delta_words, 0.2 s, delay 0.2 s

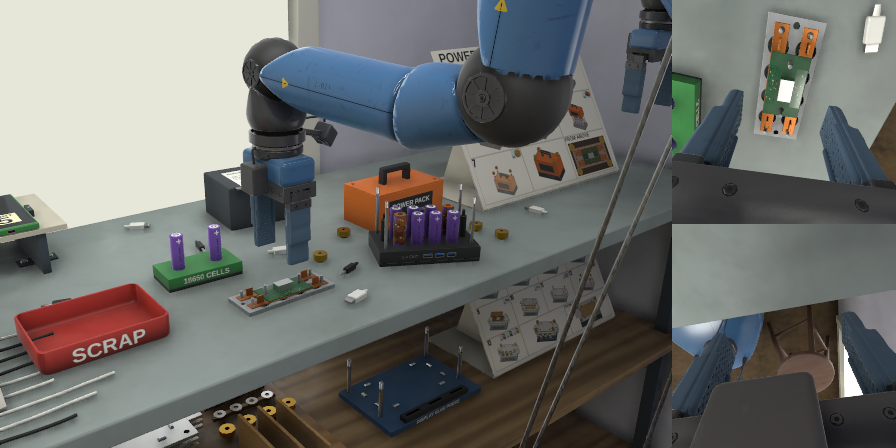R 541 228 1189, 0 100 0, 80 0 60, 94. L -72 344 825, 0 100 0, 61 0 -79, 66. Base. Camera 417, 0 36 93, 100 0 0

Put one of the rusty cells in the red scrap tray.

R right 0 L right 39 up 52 away 27 ccw 4 close 45 B500500500
